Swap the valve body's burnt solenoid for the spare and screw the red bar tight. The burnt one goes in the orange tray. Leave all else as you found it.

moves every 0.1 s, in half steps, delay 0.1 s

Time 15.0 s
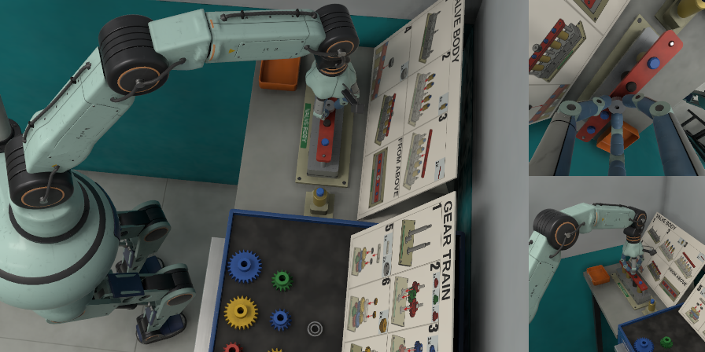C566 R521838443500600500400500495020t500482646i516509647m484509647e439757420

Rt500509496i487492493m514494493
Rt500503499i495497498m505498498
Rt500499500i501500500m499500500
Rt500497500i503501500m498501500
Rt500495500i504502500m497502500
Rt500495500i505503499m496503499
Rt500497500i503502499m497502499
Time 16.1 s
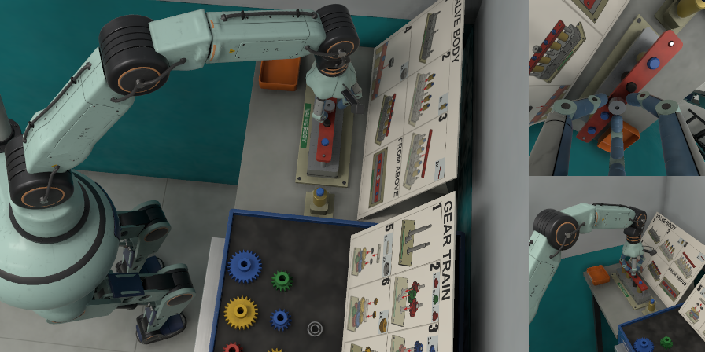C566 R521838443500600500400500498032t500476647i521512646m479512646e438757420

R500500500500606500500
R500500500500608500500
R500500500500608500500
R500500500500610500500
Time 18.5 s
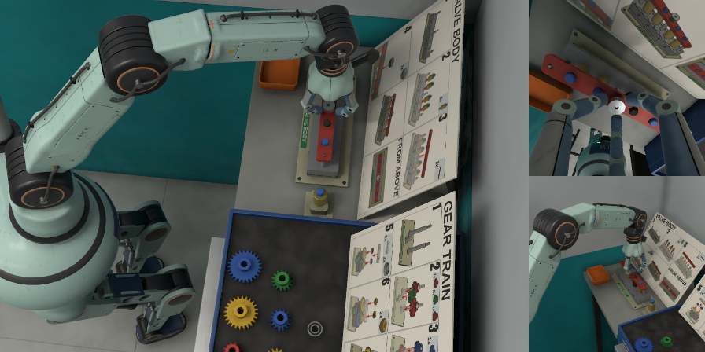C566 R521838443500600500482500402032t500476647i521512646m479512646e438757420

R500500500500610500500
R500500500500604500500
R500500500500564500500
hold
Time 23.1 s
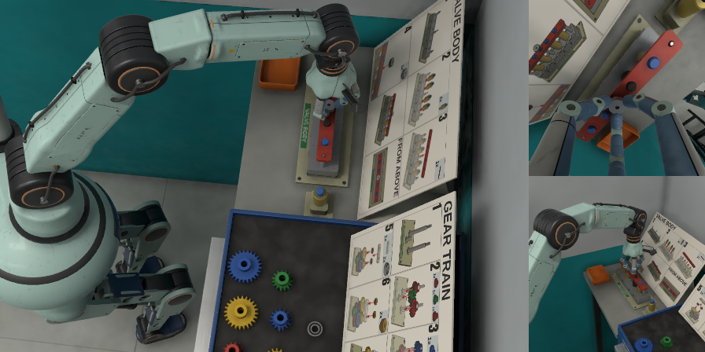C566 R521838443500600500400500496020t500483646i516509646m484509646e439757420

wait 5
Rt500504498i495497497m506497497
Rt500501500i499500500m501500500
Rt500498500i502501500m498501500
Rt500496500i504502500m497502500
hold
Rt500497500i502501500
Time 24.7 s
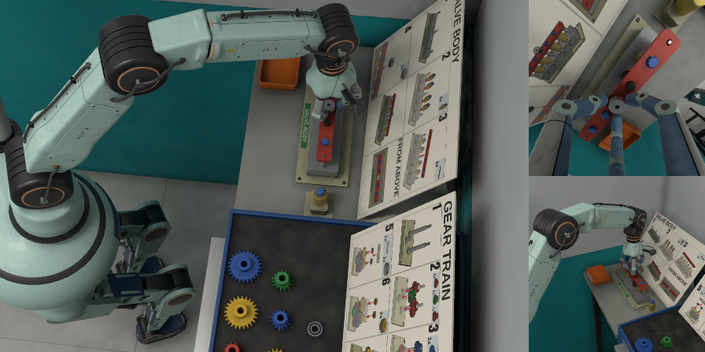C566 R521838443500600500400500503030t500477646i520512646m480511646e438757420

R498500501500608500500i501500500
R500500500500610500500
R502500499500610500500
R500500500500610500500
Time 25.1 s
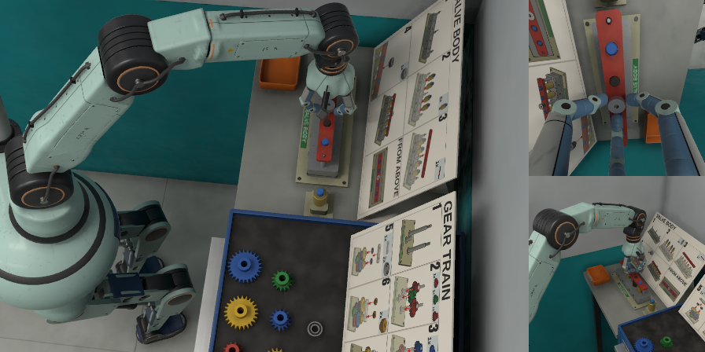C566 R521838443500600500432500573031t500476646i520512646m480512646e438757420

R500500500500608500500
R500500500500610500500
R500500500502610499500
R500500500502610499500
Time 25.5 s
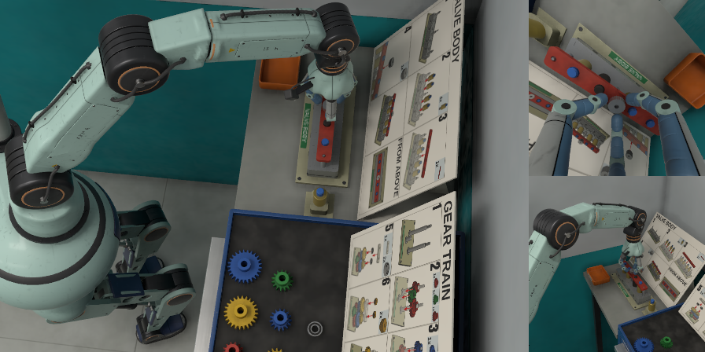C566 R521838443500600499508501600031t500476646i521512646m480512646e439757420

R500500500500608500500
R500500500500610500500
R500500500500610500500
R500500500501608502500
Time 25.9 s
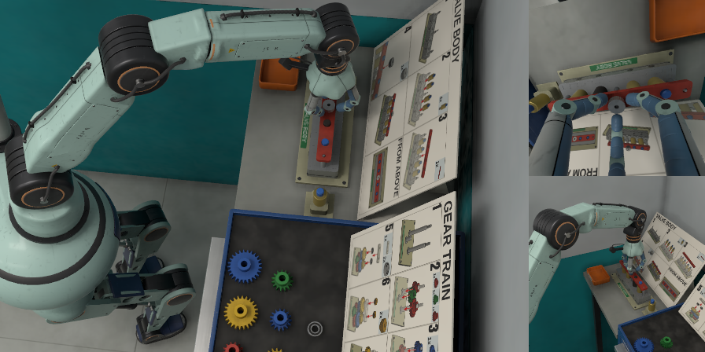C566 R521838443500600500579500561031t500476646i521512646m480512646e438757420

R500500500502610499500
R500500500502610499500
R500498500500610500500
R502500499500608500500
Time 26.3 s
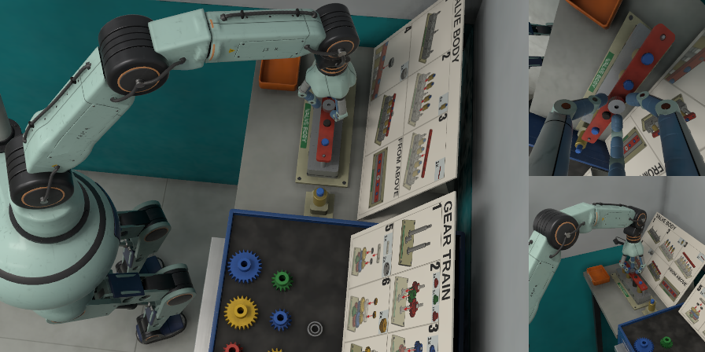C566 R521838443500600500598500482031t500476646i521512646m480512646e438757420

R500502500500608500500
R500500500500608500500
R500500500500610500500
R500500500502610499500
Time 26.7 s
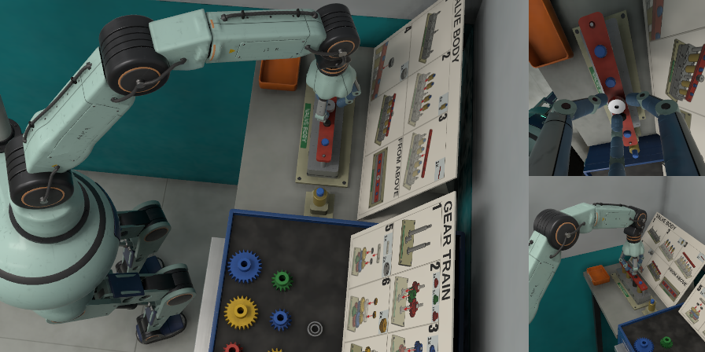C566 R521838443500600500554500416031t500476646i521512646m480512646e439757420

R500500500502610499500
R500498500500610500500
R500500500500610500500
R498500501500608500500
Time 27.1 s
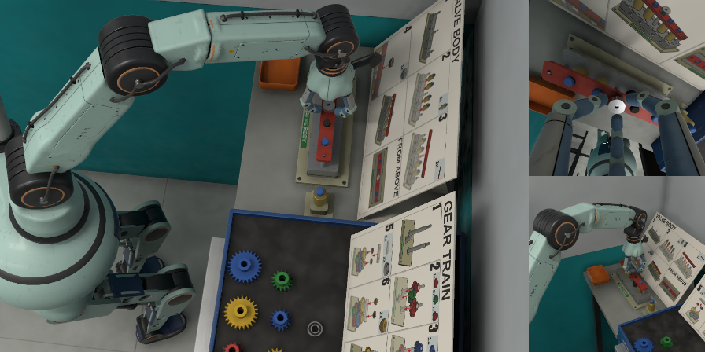C566 R521837443500600500473500404031t500476646i521512646m480512646e438757420

R498500501500610500500
R500500500500584500500
R500500500500540500500
hold
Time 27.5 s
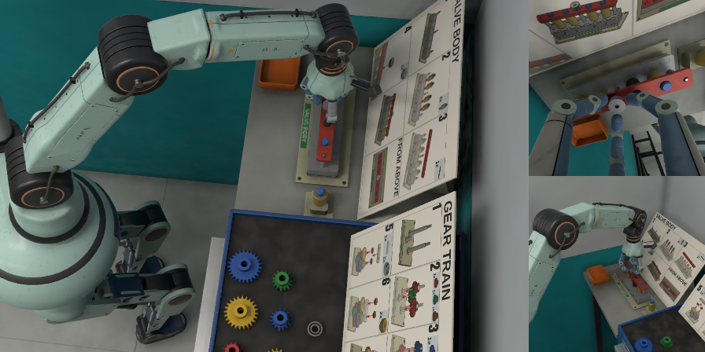C566 R521838443500600500414500449031t500476646i521512646m480512646e438757420

R500500500
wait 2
Rt500505500i496498500m504497500
hold
Rt500505500
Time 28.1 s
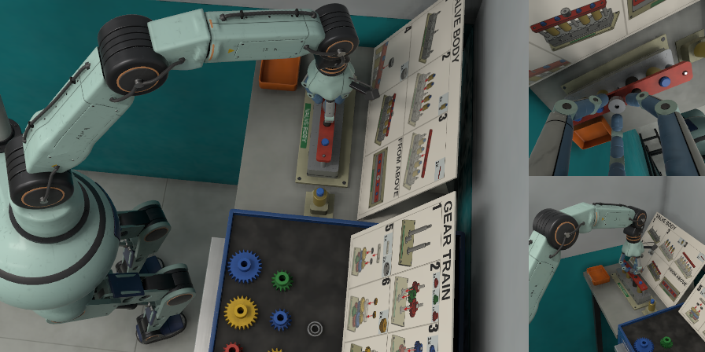C566 R521838443500600500412500453027t500479647i519511646m481511647e438757420

Rt500505500i496498500m504498500
R500500500500492500500t500501500i499500500m501499500
R500500500500454500500t500505497i494497497m507496496
R500500500500412500500t500510495i488493494m513492493
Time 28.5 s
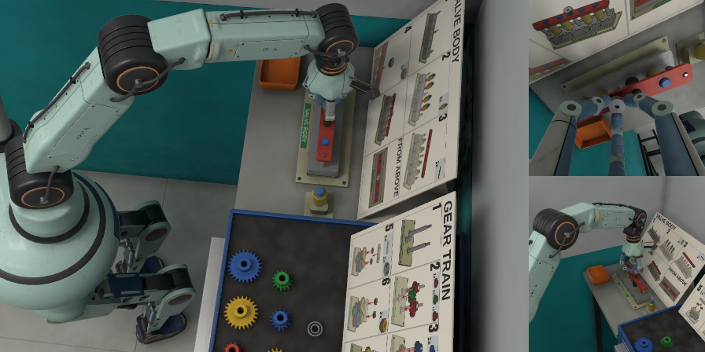C566 R521837443500600500416500446023t500481647i517510647m483510647e438757420

R500500500500394500500t500513493i485490491m517491490
R500500500500392500500t500512494m516492491
R500500500500390500500m516493492
R500498500500388500500t500511495
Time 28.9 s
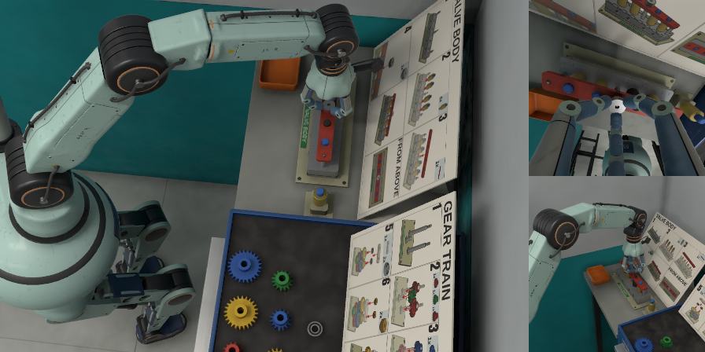C566 R521838443500600500478500402020t500483646i515510646m484508646e438757420

R500498500499390498500i487490492
R500498500499392498500
R500498500500390500500
R502500499498390501500
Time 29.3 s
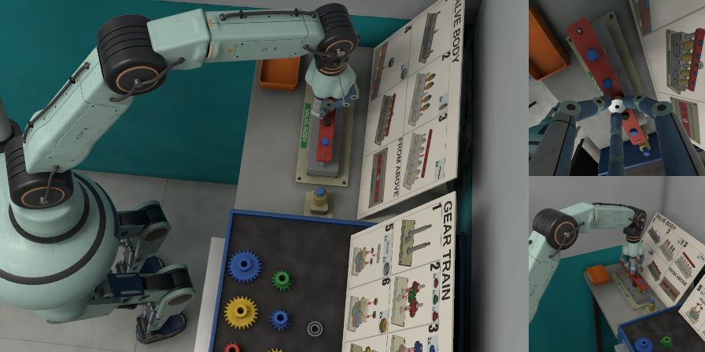C566 R521837443501600500558500419020t500483646i515510646m484508646e438756420

R502500499498390501500
R500500500500390500500
R500500500500392500500i487490493m516494492
R500498500500392500500
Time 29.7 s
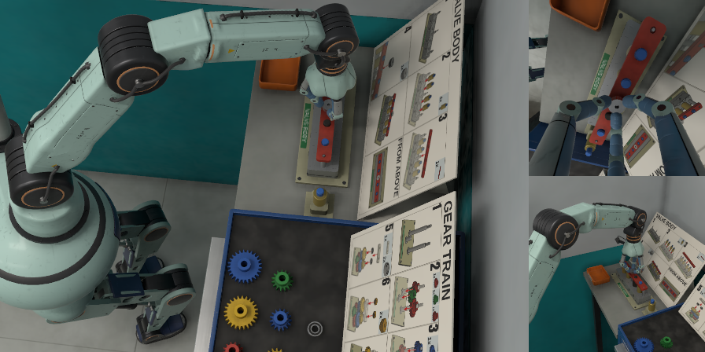C566 R521838443500600500599500488020t500482646i515509645m484508646e438757420

R500498500500390500500
R500500500500390500500
R501500502498388501500
R501500502498390501500
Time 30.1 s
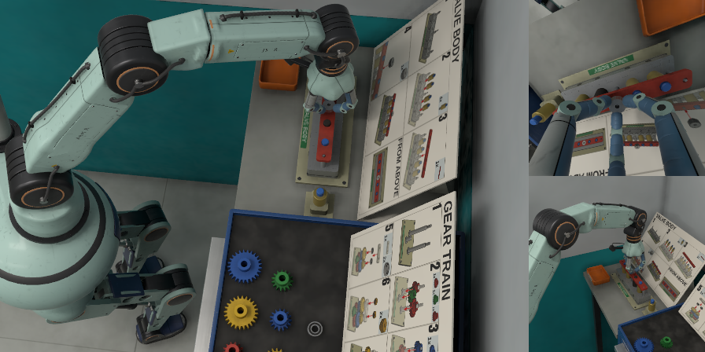C566 R521837443500600500576500565020t500483646i516509646m485509646e438757420

R500500500500390500500
R500500500500390500500
R498498501499392498500
R498500501500390500500
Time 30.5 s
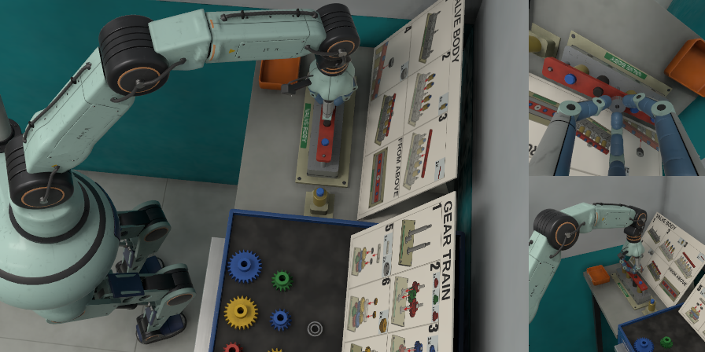C566 R521837443500600500502500600020t500482646i516509646m485509646e439757420

R500500500500390500500
R500500500500390500500
R498498501499392498500
R500500500499390498500
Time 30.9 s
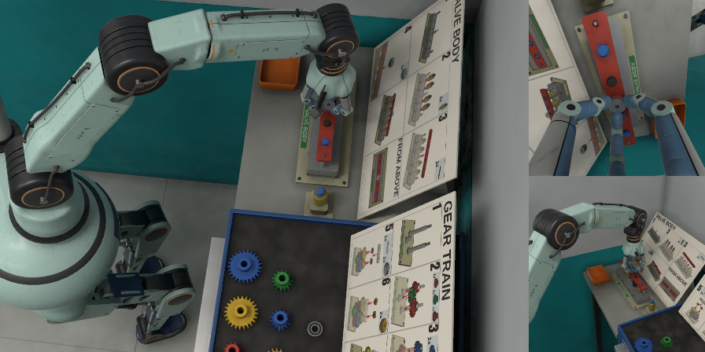C566 R521837443500600500428500569020t500482646i516509646m485509646e438757420

R500500500498390501500
R500500500498398501500
R500500500500436500500
hold
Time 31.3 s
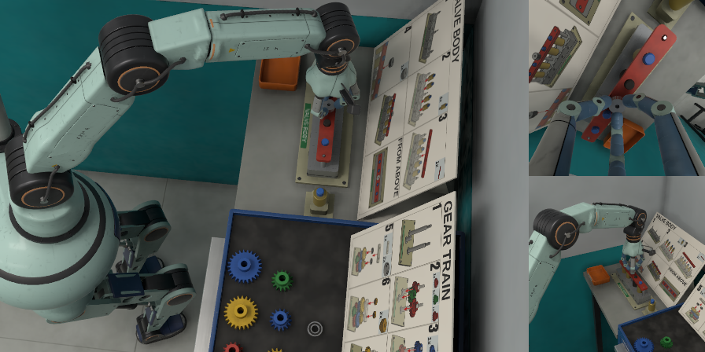C566 R521837443500600500400500500020t500482646i516509646m485509646e438757420

R499500498500496500500t500509496i489491493m513494494
Rt500507497i491492495m511496495
Ri491493495
Rt500506497i493495496m508497496
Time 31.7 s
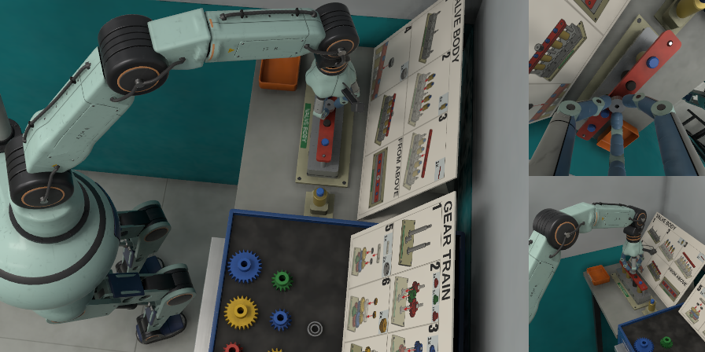C566 R521837443500600500400500496020t500482646i516508646m485509646e438757420

Rt500502499i498498499m503499499
Rt500499500i501501500m499500500
Rt500497500i503502500m497502500
Rt500497500
hold
Rm498501500
Rt500499500i501501500m498501500
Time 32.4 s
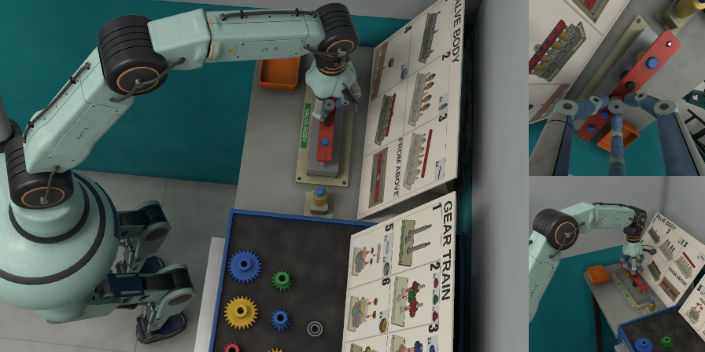C566 R521837443500600500400500496028t500478646i519511646m481511646e438757420

R501500502500508500500t500499500
R501500502500546500500t500499500
R500500500500588500500t500499500
R500500500500606500500
R500500500500608500500
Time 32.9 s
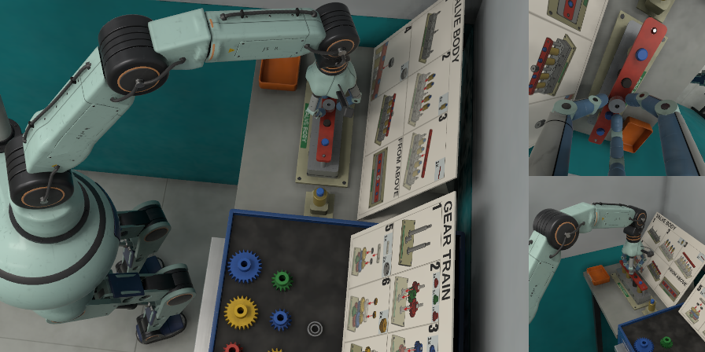C566 R521837443500600500405500530030t500477646i520511646m480512646e438757420

R500502500500610500500
R500502500500610500500
R500500500500610500500
R500500500500610500500
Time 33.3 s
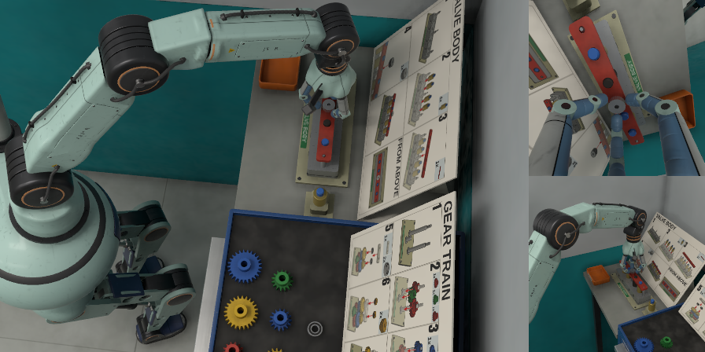C566 R521837443500600500458500591031t500476646i520511646m480512646e438757420

R500500500502610499500
R500500500502610499500
R500500500500610500500
R500502500500608500500
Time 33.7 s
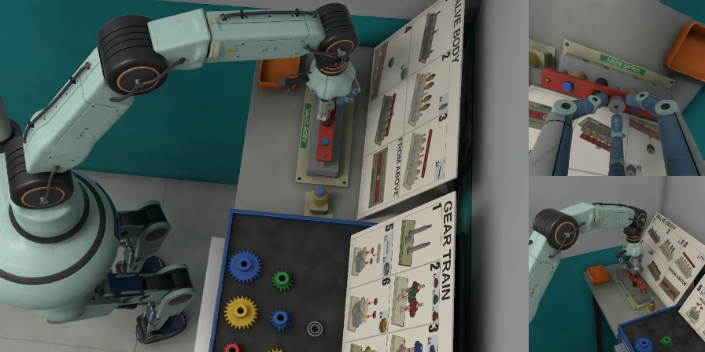C566 R521837443500600500539500592031t500476646i520511646m480512646e438757420

R500502500500608500500
R500500500501608502500
R500500500502610499500
R500500500500610500500
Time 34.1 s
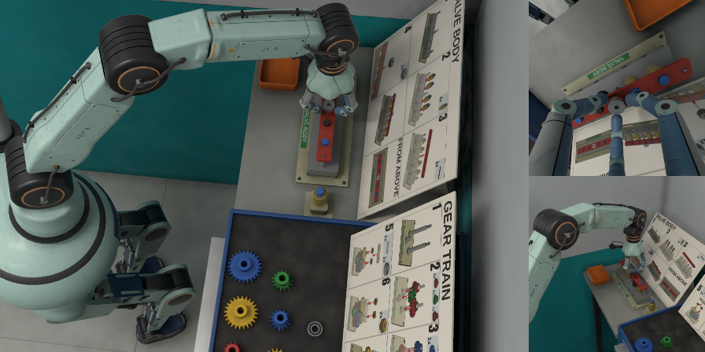C566 R521838443500600500594501534031t500476646i520511646m480512646e439757420

R500500500500608500500
R500500500500608500500
R500500500502610499500
R500500500502610499500
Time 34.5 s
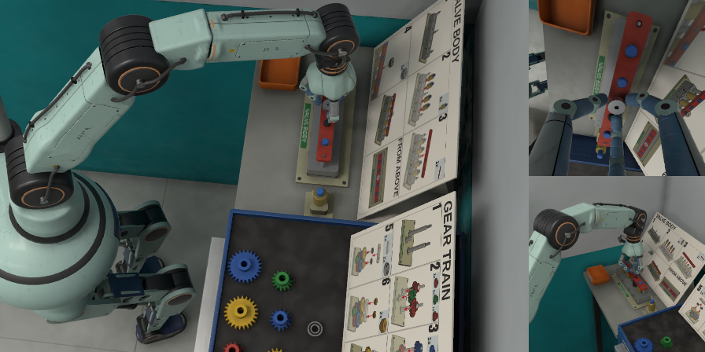C566 R521838443500600500588500453031t500476646i520511646m480512646e439757420

R500500500500610500500
R500500500500608500500
R500502500500610500500
R500500500500610500500
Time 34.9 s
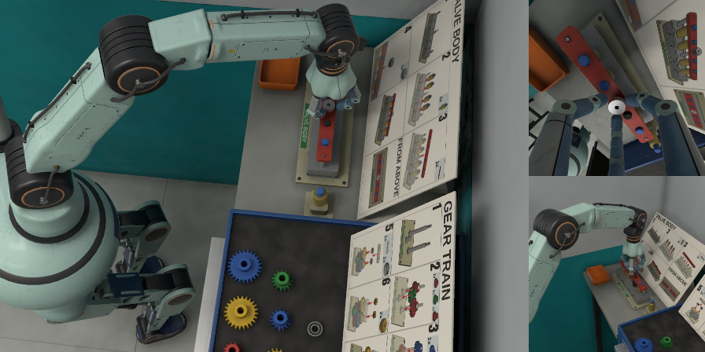C566 R521838443500600500524500403031t500476646i520511646m480512646e438757420

R500500500500608500500
R500500500500610500500
R500500500500610500500
R500500500500602500500
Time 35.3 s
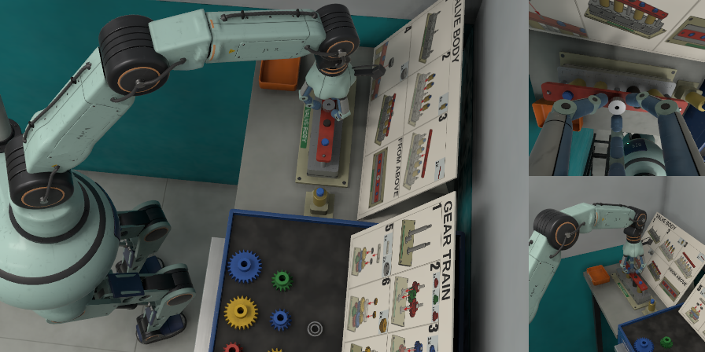C566 R521838443500600500444500417031t500476646i520511646m480512646e439757420

R500500500500564500500
hold
hold
hold
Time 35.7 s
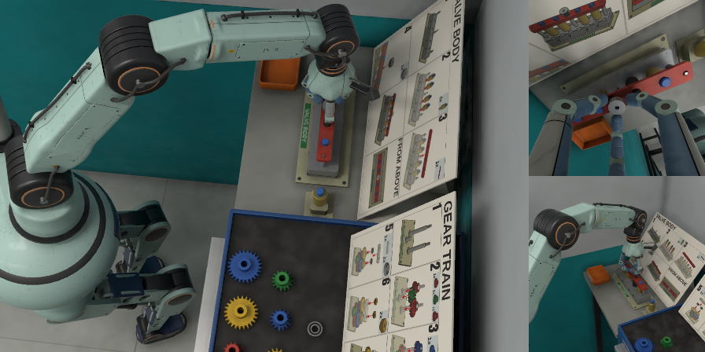C566 R521838443500600500412500453031t500476646i520511646m480512646e439757420

Rt500504500i497498500m504498500
hold
Rt500504500
Rt500504500i497498500m504498500
Rt500504500i497498500m499500500
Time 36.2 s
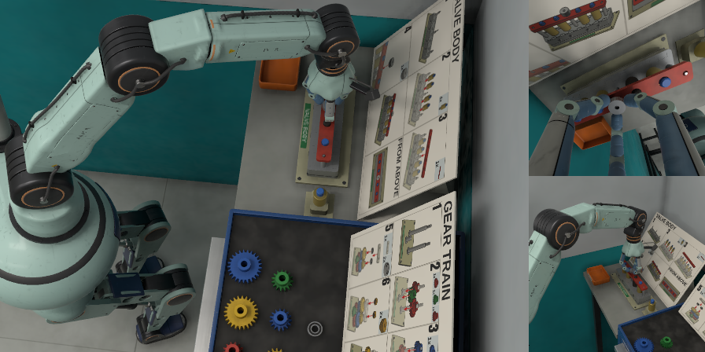C566 R521838443500600500412500453023t500481647i518510646m483510647e439757420

Rt500501499i498499499m502499499
Rt500506497i492496496m509495496
Rt500509496i489494494m513493494
R500500500500476500500m511493494
R500500500500432500500
R500500500500402500500m510494495
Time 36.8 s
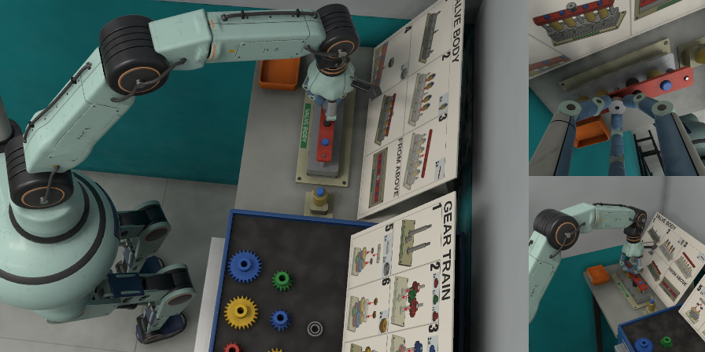C566 R521838443500600500420500440020t500482646i516510646m484509646e439757420

R500500500500392500500t500508496i490493495m512495494
R500500500500390500500t500510495i489492494m514494493
R500500500500390500500t500511495i487491493m515493492
R500498500500390500500t500511495m516492492
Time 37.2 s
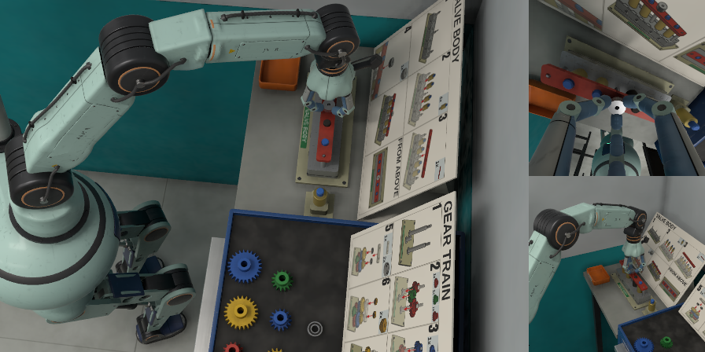C566 R521838443500600500489500401020t500482646i516509645m484509646e439757420

R500498500500392500500
R500500500500390500500
R500500500500390500500
R500498500500392500500
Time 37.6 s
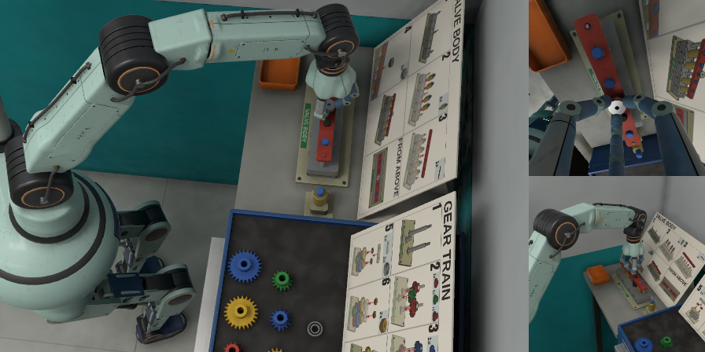C566 R521838443500600500566500425020t500482646i516509645m484509646e439757420

R500498500500390500500
R500500500500390500500
R500500500500390500500
R500498500500390500500
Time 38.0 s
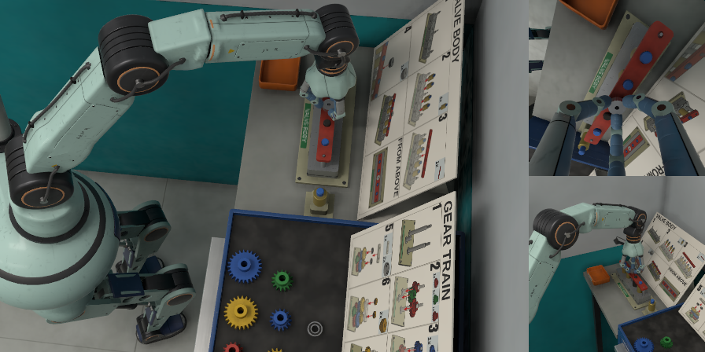C566 R521838443500600500600500498020t500482646i516509645m484509646e438757420

R500498500500390500500
R500500500500390500500
R500500500498390501500
R500498500498392501500
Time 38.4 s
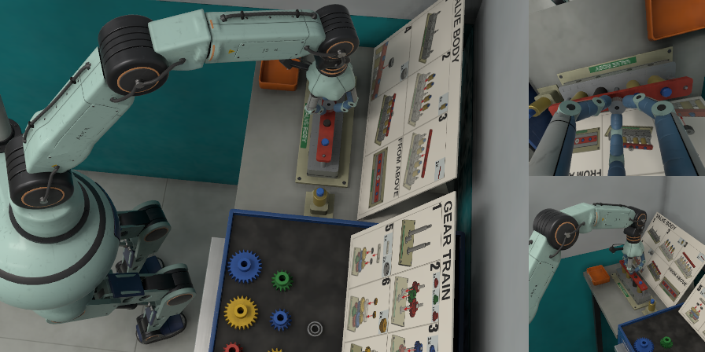C566 R521838443500600500569500573020t500482646i516509646m484509646e438757420

R500498500500390500500
R500500500500390500500
R500498500500392500500
R500498500500392500500i487490493m516493492
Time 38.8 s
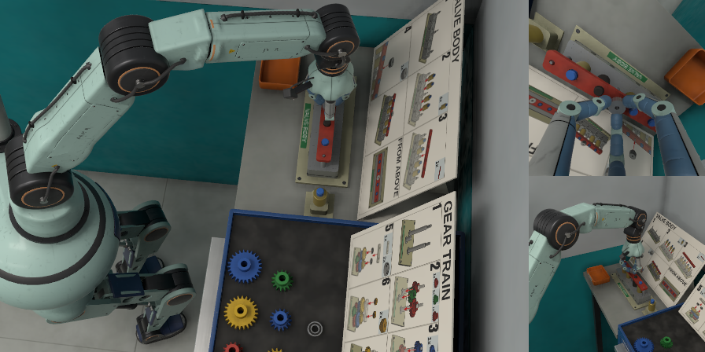C566 R521838443500600500493500600020t500482646i516509646m484509646e439757420

R500500500500390500500
R500498500500390500500
R500498500500390500500
R500500500499390498500
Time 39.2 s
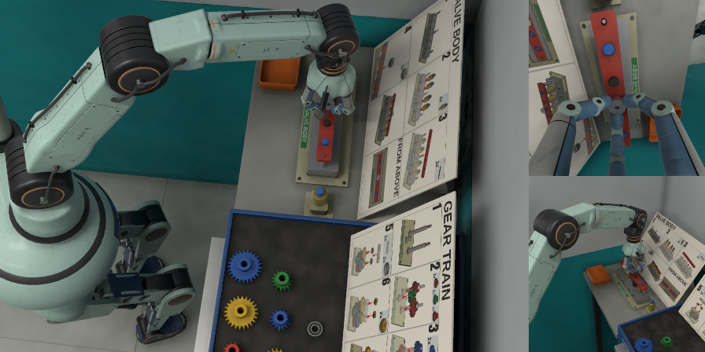C566 R521838443500600500421500562020t500482646i516509646m485509646e439757420

R500500500499390498500
R500498500500414500500
R500498500500460500500
hold
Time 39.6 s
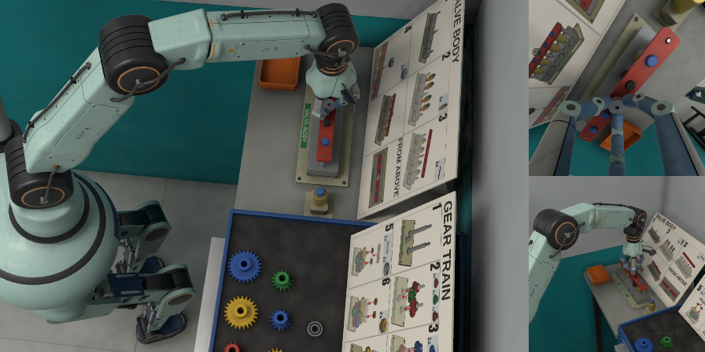C566 R521838443500600500400500498020t500482646i516509646m485509646e438757420

hold
Rt500508496i489493494m511494494
Rt500503499i496498498m504498498
Rt500499500i501501500m499501500
Rt500497500i503501500m497502500
Rt500497500i503501500
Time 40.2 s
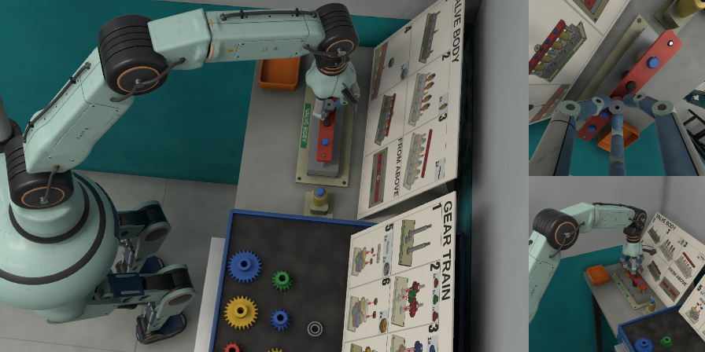C566 R521838443500600500400500496023t500481646i517510646m483510646e438757420

hold
Rt500498500i501501500m498501500
Rt500498500i501501500
R500502500500508500500
R500502500500546500500i501501500
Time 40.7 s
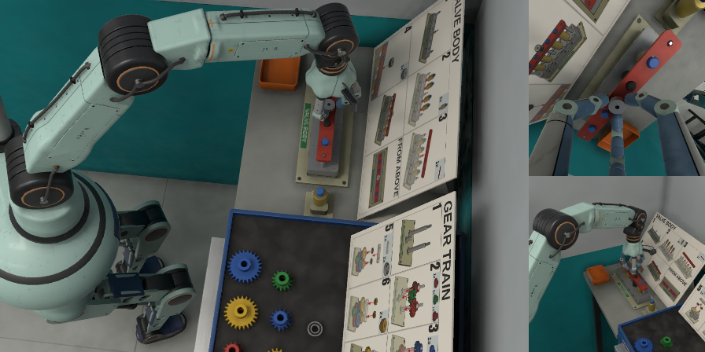C566 R521837443500600500400500496029t500478646i520511646m481512646e438757420

R500500500500586500500t500499500m499500500
R500500500500604500500
R500500500500608500500
R500502500500610500500
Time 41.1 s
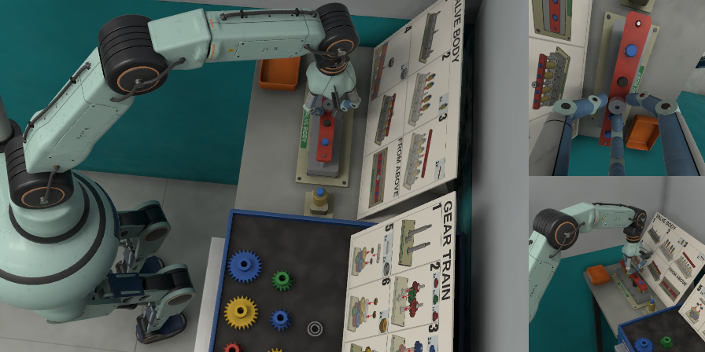C566 R521838443500600500412501548031t500476646i521511646m480512646e438757420

R500500500500608500500
R500500500500608500500
R500500500502610499500
R500502500502608499500
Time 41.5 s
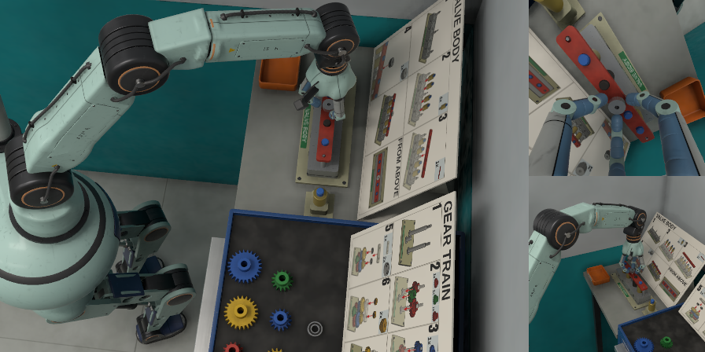C566 R521838443500600499477501597031t500476646i521511646m480512646e439757420

R500500500501608502500
R500500500501610502500
R500500500500608500500
R500500500500608500500
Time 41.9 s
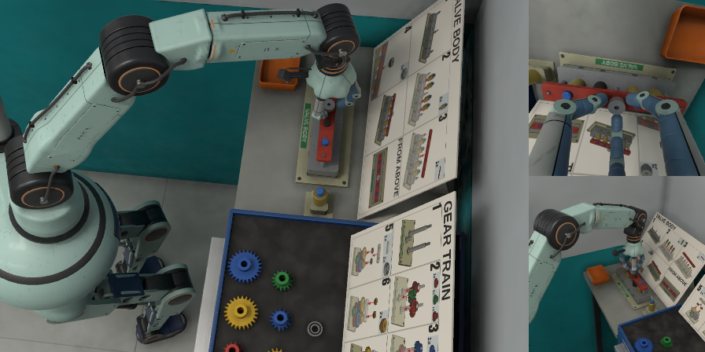C566 R521838443499600500556500583031t500476646i521511646m480512646e439757420

R500500500500608500500
R500502500500610500500
R500500500502602499500
R500500500502562499500
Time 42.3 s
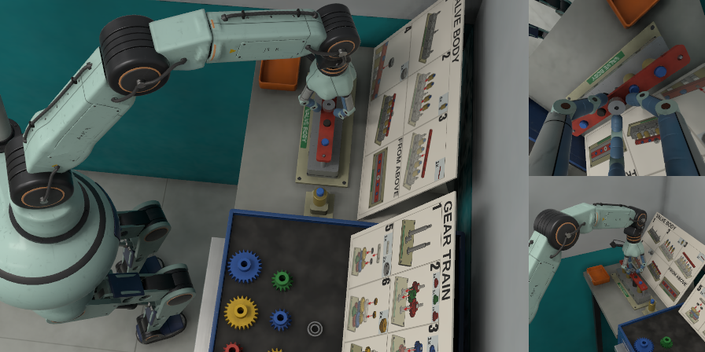C566 R521838443499600500599501515031t500476646i521511646m480512646e439757420

R499500498500522500500
R500500500
hold
Rt500504500i496498500m503498500
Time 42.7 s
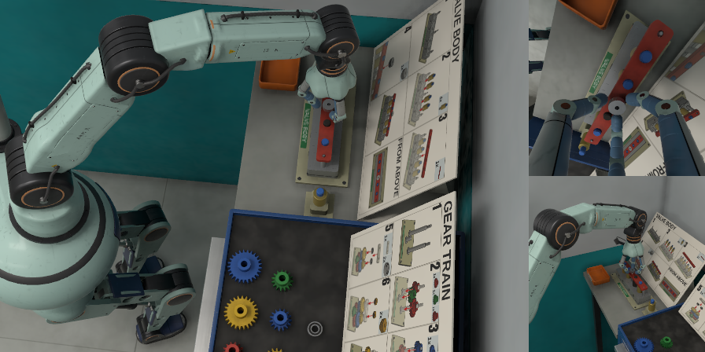C566 R521838443500600500599500487031t500476646i521511646m480512646e439757420

hold
Rt500504500m503498500
Rt500504500i496498500m503498500
Rt500499500m503498500
Rt500502499i498499499m502499499
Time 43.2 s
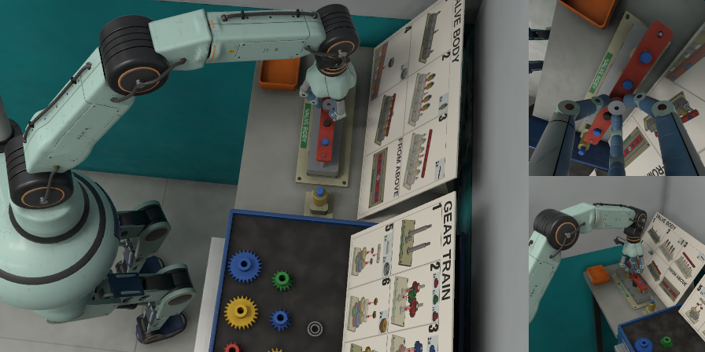C566 R521838443500600500599500488024t500480647i517510647m483510647e439757420

Rt500507497i492496496m508496496
Rt500512495i486492493m513492493
R500500500500494500500t500513494i485491491m515491491
R500500500500454500500m515491492
R500500500500414500500
R500498500500396500500
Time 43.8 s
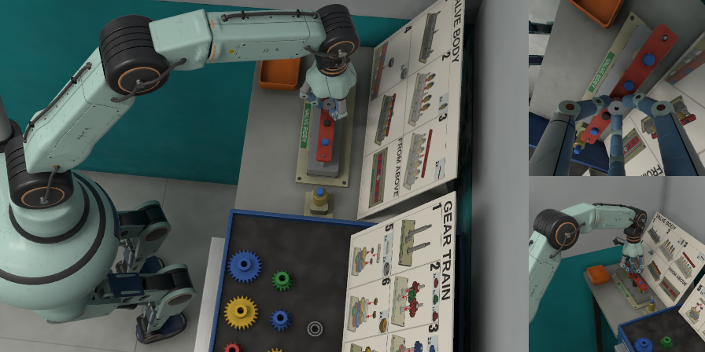C566 R521838443500600500600500502020t500482646i515509646m484508645e439757420

R500498500500392500500i487491493m515493493
R500498500500392500500
R500498500500392500500
R502500499500390500500
